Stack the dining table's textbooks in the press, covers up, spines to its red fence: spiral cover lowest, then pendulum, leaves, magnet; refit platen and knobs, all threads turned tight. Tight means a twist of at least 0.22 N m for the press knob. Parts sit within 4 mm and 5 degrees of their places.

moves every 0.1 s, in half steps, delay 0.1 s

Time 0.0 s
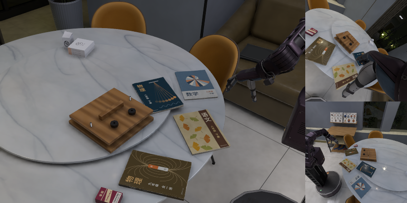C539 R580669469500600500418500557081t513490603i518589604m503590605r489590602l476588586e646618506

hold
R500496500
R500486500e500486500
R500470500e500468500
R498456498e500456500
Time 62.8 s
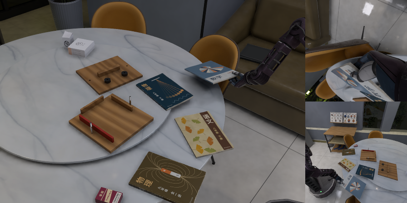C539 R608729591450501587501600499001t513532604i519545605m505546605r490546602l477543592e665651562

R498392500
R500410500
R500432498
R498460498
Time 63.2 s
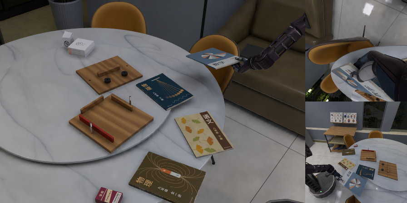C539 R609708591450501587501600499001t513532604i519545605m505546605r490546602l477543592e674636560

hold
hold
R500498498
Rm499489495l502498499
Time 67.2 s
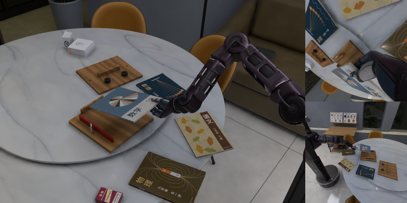C539 R504705501421500561500600500001t513532604i519545605m505546605r490545602l477543591e580641502

R487522509502500502500
R477540518502502502500
R470554522502504500500
R464564525
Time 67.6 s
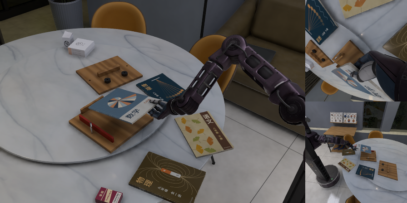C539 R502710503421500562500600500001t513532604i519545605m505546605r490545602l477543591e577645501

R466562525502502500500
R475546520502502502500
R485530513502502502500
R494514504
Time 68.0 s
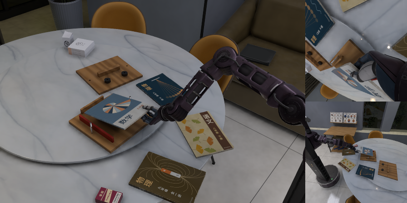C539 R494722508423500563501600501001t513532604i519545605m505546605r490545602l477543591e571655499

Ri498480489m499491496
hold
hold
hold
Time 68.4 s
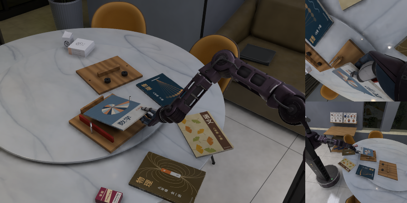C539 R494725509423500564501600502001t513532604i517546605m503546605r490545602l477543591e571657499

R500500498
R500500500
R500504500502502500500
R500506500
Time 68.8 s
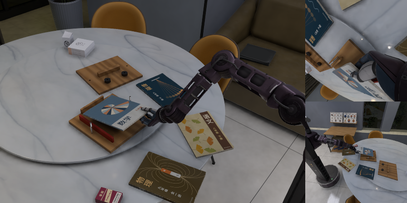C539 R493725509423500564501600502001t512532604i517546605m502546605r490545602l477543591e571657499

R500508500
R502506500502502502500
R502508500l499500500
R502510498
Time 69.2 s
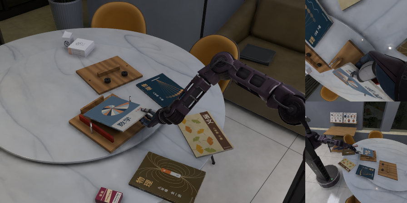C539 R493727510424500565502600503001t512532604i517546605m502546605r490545602l477543591e570659498

R502514498
R502516498
R500520498
R502526498498500500500
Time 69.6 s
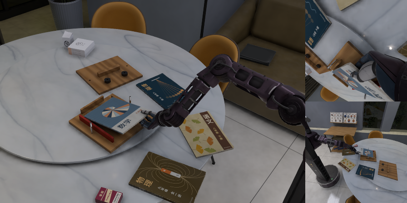C539 R493730510424500565502600503001t512532604i517546605m502546605r490545602l476543591e569661497

R502532498494500496500
R504534498489500493500
R504536496485502489500
R506538496481502487500
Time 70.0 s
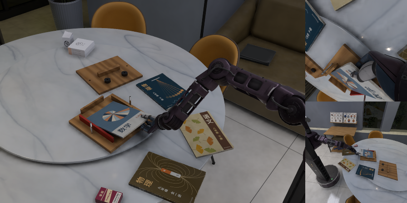C539 R493737510424505565506600499001t512532604i517545605m502546605r490545602l476543591e568665496

R504530498483500489500l501498499
R502520498487500493500
R502510498494500496500
hold
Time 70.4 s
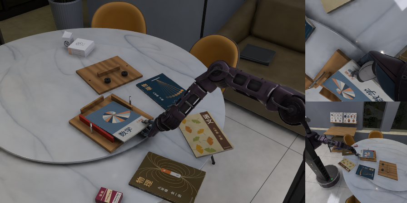C539 R494744509425518564514598489000t513534604i517546605m502546605r490546602l476545592e567667496

R502498498498500498500
Rt505534478i500478488
hold
hold
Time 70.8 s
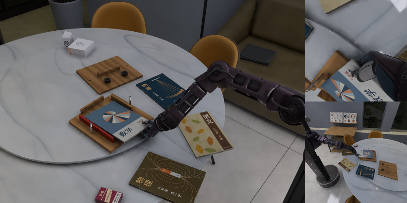C539 R494744509426519564515598487000t513534603i517547605m502546606r490546602l476545592e567667496

hold
hold
R504500498498500500500
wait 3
R502498498498500498500t502519492i500488495m501495498r500498499l501498500
R502500500496500496500t500499500i500499500m500499500r500499500l500500501
